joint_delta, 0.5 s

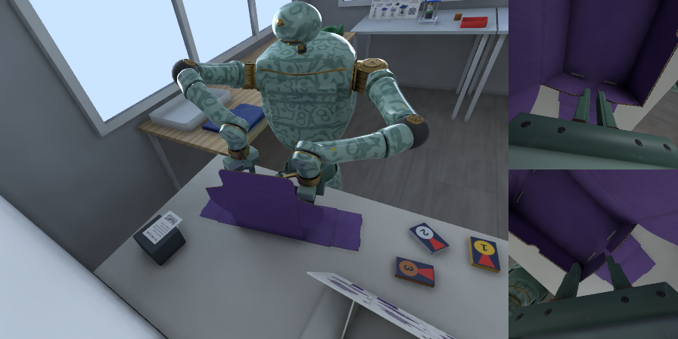R joints 131 21 -124 98 131 -72 29, 533 -96 901, 7 4 -100, 83 -56 4, 45. L joints 96 28 -85 91 120 -112 12, 549 125 860, 0 1 -100, -100 -4 0, 12. Torso joints 219. Base. Camera 1076 256 1508, -66 -38 -65, -37 91 -15

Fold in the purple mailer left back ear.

R525535470604333605766500 L491498500493492505492502
